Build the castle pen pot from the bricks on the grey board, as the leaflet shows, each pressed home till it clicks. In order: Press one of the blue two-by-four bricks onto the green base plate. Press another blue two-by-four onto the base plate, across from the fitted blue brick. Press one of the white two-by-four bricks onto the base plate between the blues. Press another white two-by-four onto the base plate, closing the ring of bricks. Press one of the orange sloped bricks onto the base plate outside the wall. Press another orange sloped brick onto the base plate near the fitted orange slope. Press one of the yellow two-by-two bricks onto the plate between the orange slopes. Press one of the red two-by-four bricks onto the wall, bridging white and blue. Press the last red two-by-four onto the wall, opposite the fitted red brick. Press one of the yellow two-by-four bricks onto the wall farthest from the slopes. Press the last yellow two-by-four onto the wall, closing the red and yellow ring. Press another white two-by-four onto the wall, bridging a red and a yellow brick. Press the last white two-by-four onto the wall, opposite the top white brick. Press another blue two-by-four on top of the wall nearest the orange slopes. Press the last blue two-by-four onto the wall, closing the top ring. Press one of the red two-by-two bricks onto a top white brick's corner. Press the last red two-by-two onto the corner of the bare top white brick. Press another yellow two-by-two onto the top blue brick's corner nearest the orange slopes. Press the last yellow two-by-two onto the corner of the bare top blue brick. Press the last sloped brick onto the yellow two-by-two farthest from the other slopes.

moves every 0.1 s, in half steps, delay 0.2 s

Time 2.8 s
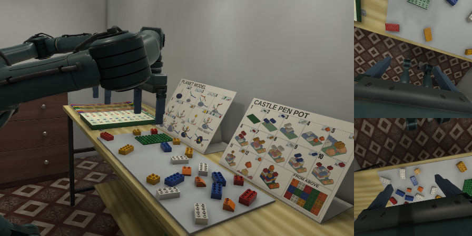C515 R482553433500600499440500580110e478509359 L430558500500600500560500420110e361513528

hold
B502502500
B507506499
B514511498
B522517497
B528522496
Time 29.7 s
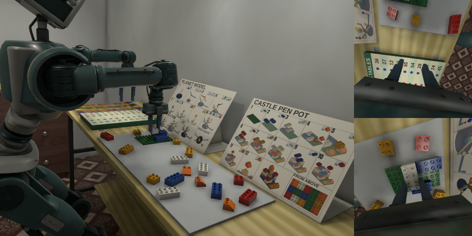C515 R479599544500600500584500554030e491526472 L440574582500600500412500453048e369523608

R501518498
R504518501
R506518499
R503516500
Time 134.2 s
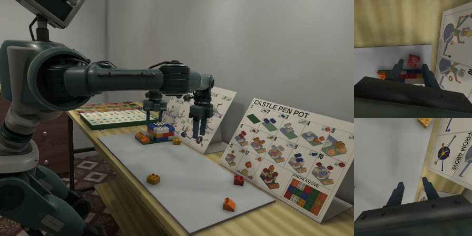C515 R532588495499600500549501587048e499524428 L477602568500600500595500530048e406540592

R560500410500478500500 L500500500
R559500411500478500500
R559500411500478500500e494500469
R559504411498478499500e493500474
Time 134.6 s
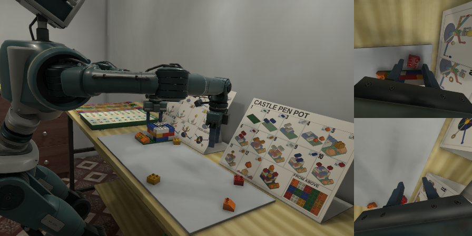C515 R543588478499600499536501593048e497526418 L477602568500600501595499530048e406540592

R556512414498478499500e495508481
R548528428500482500500e499514492
R537540445500486500500
R523548465498490499500
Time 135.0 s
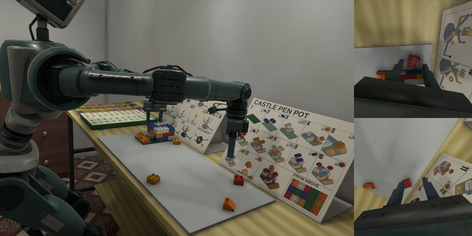C515 R555590459499600499521501598048e496527414 L478602568500600501595499530048e406540592

R513548480
R507536495
R501524498
hold
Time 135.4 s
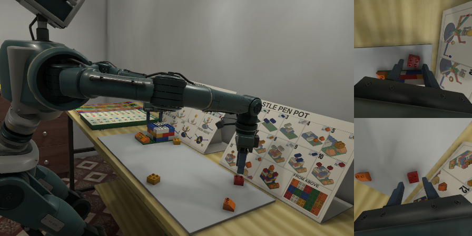C515 R559599452499600499516501599048e497531415 L478602568500600501595499530048e406539592

R500504500
hold
hold
L500516500
L502532501
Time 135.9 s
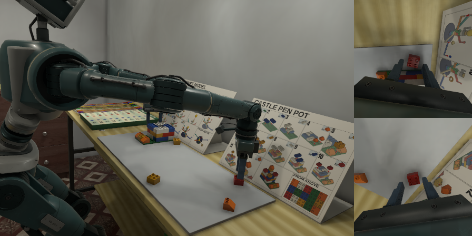C515 R559602452499600499516501599048e497532415 L478602568500600501595499530048e406539592

L502532501
L500520503
hold
hold
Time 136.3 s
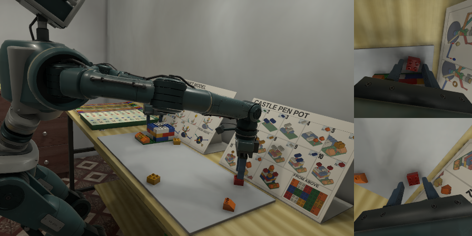C515 R559602452499600499516501599048e497532415 L478607568500600501596500530048e407542592

L500500500
hold
L500500500500500500460
L500500500500500500460
L500500500500500500460
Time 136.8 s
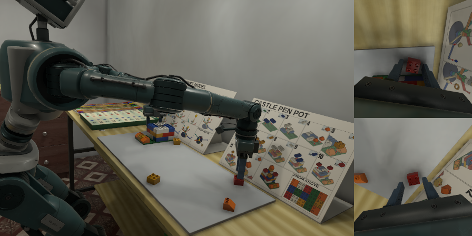C515 R559602452499600499516501599048e497532415 L478608568500600501595499530047e406543592

L500500500500500500466
hold
hold
L500496500
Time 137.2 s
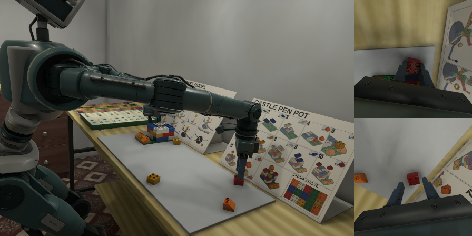C515 R559602452499600499516501599048e497532415 L478608568500600501596499530030e406543592

L500482500
L501460498e499476504
L503436497500498500500e502462504
L508420496500494500500
L521414486500486500500
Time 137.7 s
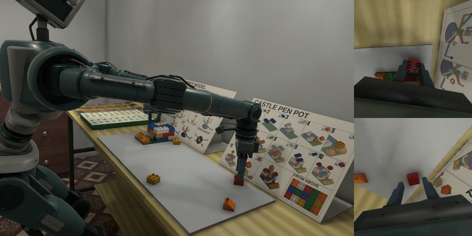C515 R559602452499600499516501599048e497532415 L478597568501600501595499531030e406538592

L534422476499480502500
L541452474500476500500
L540488476500476500500
L533510481500480500500
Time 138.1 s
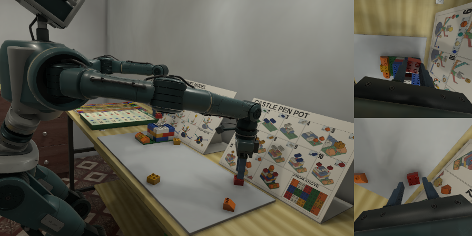C515 R559602452499600499516501599048e497532415 L484584564500600500590500543030e412531588

L524518486500484500500
L512520492
L505518497
L501512498
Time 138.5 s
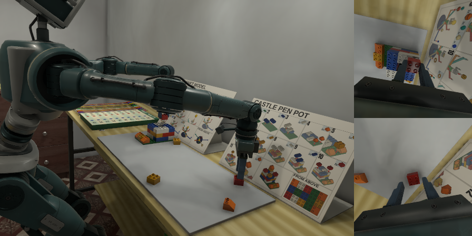C515 R559602452499600499516501599048e497532415 L489587560500600500585500553030e417533583

L500506500
hold
hold
hold
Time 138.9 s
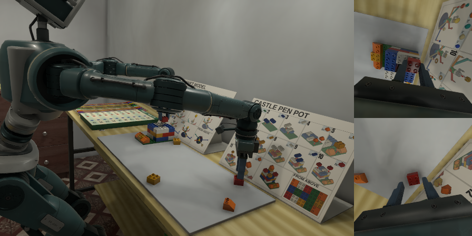C515 R559602452499600499516501599048e497532415 L490589560500600500585500553030e417534582

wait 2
R500516500 L500504500
R502532501502500501500 L500510500
R502532501 L500512500
R502522501 L500512500
L500516500
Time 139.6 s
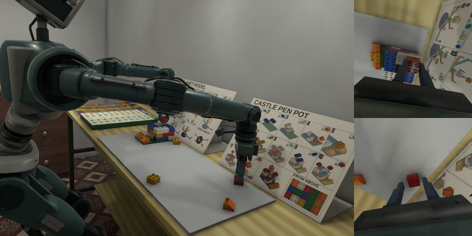C515 R560607453499600499516501599048e497534416 L490591560500600500585500553030e417534582

L500522500e501504498
L500530500500500500500
L500532500
L500534500
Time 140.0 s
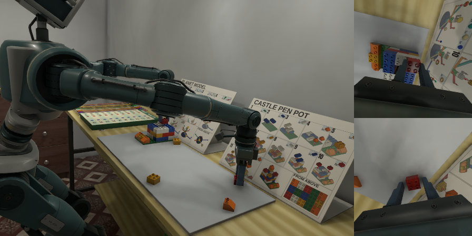C515 R560607453499600500516501599048e497535416 L490592560501600501585499553030e417534582

R502504501 L500532500
L500518500
L500504500
L500500500
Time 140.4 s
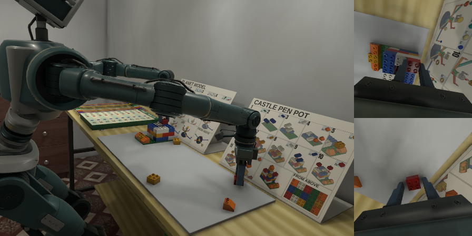C515 R559608452499600500516501599048e497535416 L490592560501600501585499553030e417535582

hold
hold
hold
R500500500500500500460 L500500500500500500518
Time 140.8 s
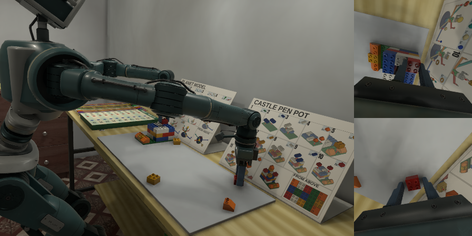C515 R560608453499600500516501599048e497535416 L490592560501600501585499553030e417535582

R500500500500500500460
R500500500500500500460
R500500500500500500464
hold
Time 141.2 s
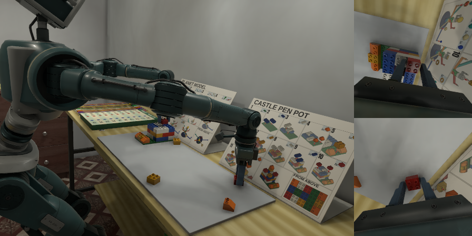C515 R560608453499600500516501599031e497535416 L490592560501600501585499553048e417535582

hold
R500498500 L500498500
R499482502 L500484500
R497464503 L500464500
R494440508500502500500 L498440506
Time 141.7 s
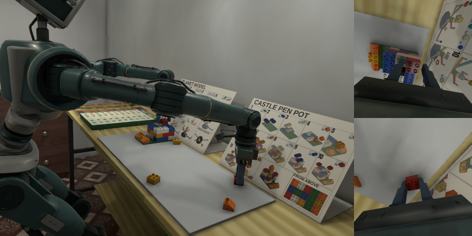C515 R559605453499600500516501599030e497534416 L490589560501600501585499553048e417534582

R486426514500504500500 L496426517500504500500
R472422532500510500500 L490426541500512500500
R456430549500514500500 L487438564500516500500e482464519
R443454565499518502500 L485460586499522502500e474476523
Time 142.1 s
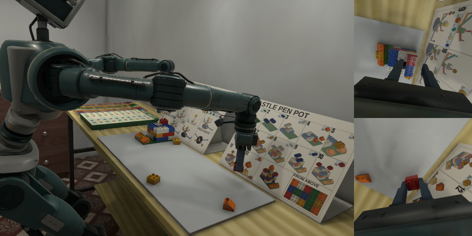C515 R556592456499600500519500598030e496528413 L489576564501600501587499550048e416528584

R434478573499522502500 L484480597500524500500e476488524
R431494580502522501500e503488512 L481496603500526500500e476498524
R428498580502522501500 L481500600500526500500e479500519
R429500579500524500500 L483502589500524500500e483500515
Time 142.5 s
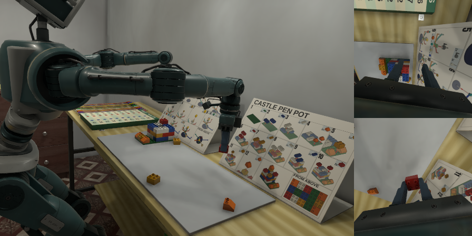C515 R541585474499600499535501594030e496524414 L485571587500600500595500532048e410524589

R429502579500524500500 L486506576500520500500
R429502579502522501500 L490510561501516498500
R430502577502522501500 L492512545501512498500
R430500577502524501500 L496512527500508500500
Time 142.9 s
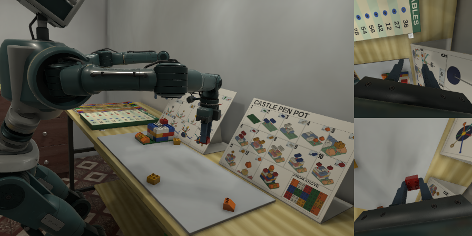C515 R528585488499600499549501587030e498522420 L482572601501600500598499519048e408525592

R429498579500524500500 L497514513
R429500579500522500500 L499510504
R429500579500522500500
R429500579502524501500e498490570
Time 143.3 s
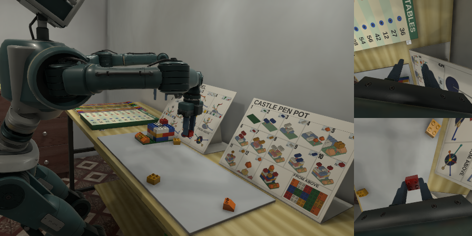C515 R513585505500600499563501578030e499522432 L482574605501600500599500516048e407526592

R428498580502524501500
R429498579500522500500
R430500577500522500500
R439504569500520500500
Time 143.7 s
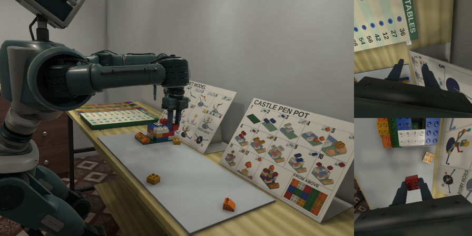C515 R495585524499600499577501564030e498520448 L481574605501600500599500516048e407526592

R449506557502518501500
R461508543502512501500
R472508532500508500500
R485510519501506498500
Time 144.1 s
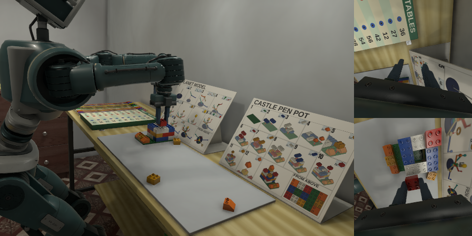C515 R486586535499600499583501556030e495521461 L482574605501600500599499516048e407526592

R492512509
R497510503
hold
R501502498
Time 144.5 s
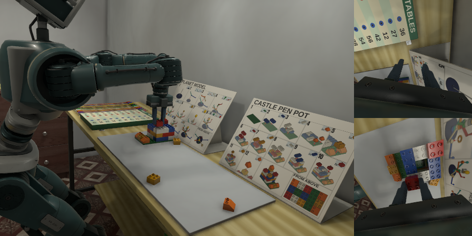C515 R484588538500600500585500553030e494522464 L482574605501600500599499516048e407526592

hold
hold
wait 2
R500504500
R500510500
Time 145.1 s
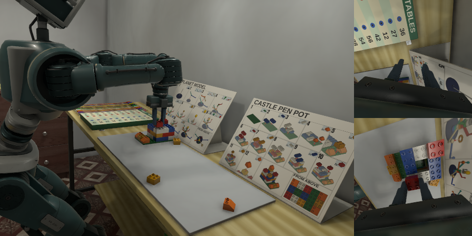C515 R484589538500600500585500553030e494522464 L482574605501600500599499516048e407526592

R500512500
R500512500
R500516500
R500524500499500502500
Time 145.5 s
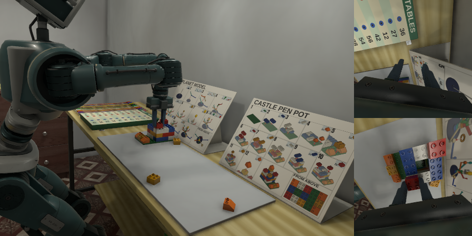C515 R484591538500600500585500553030e494523464 L481574605501600500599499516048e407526592

R501532498
R501538498
R501540498
R501538498
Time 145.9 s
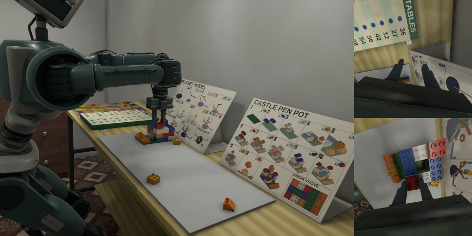C515 R484591538500600500585500553030e494523464 L481574605501600500599499516048e407526592

R501524498
R501510498
R501508498
hold
R500508500
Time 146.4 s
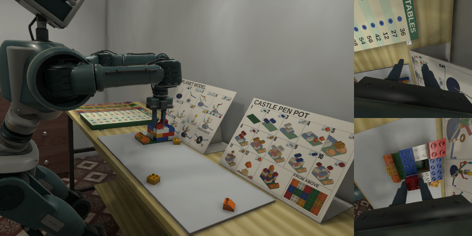C515 R484591538499600500584501553030e494523464 L481574605501600500599499516048e407527592

hold
R500506500
R500504500
R502500501
hold
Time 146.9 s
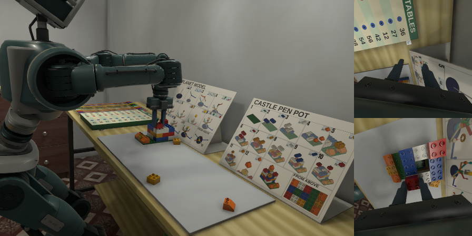C515 R484591538499600499585501553030e494523464 L481574605501600500599499516048e407526592

R503500500
R503502500
R500504500
R499512502
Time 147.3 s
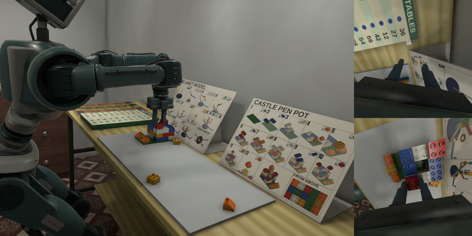C515 R484591538499600499584501553030e494523464 L481574605501600500599499516048e407526592

R497522500
R498528499
R498532499
R498532499
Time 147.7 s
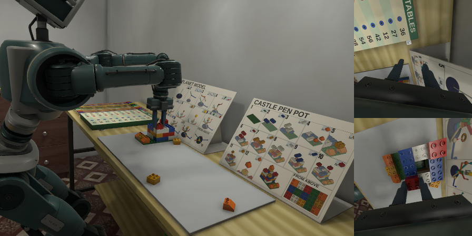C515 R484592538499600500585501553030e494524465 L481574605501600500599499516048e407526592

R498530499
R498516499
R498502499
R498498499
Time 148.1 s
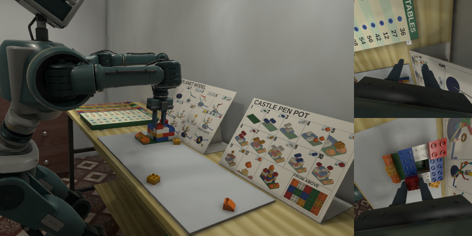C515 R484592538499600499585501553030e494524465 L481574605501600500599499516048e407526592

hold
hold
hold
R499500502500500500518
